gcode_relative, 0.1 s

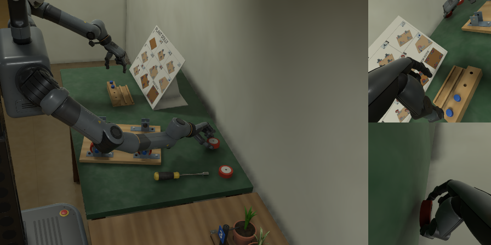R 791 -177 833, 67 -41 -61, 60 79 12, 32, tips 12 13 123, 27 80 125, 6 44 69, -13 40 61. L 488 375 944, 1 1 -100, -86 51 0, 49, tips 17 -1 123, 28 -91 125, 6 -44 75, -13 -40 66. Base. Camera 20 -1522 2022, 34 74 -58, 93 -36 9

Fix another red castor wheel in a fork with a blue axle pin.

T1 G91 G1 X0.1 Y0.0 Z10.2 A0.0 B0.0 C0.0 S17.4
T1 M100 (middle) 0.0 0.0 -1.0
T1 M100 (ring) 0.0 0.5 -1.5
T2 G91 G1 X0.0 Y0.0 Z0.0 A0.0 B0.0 C0.0 S49.9
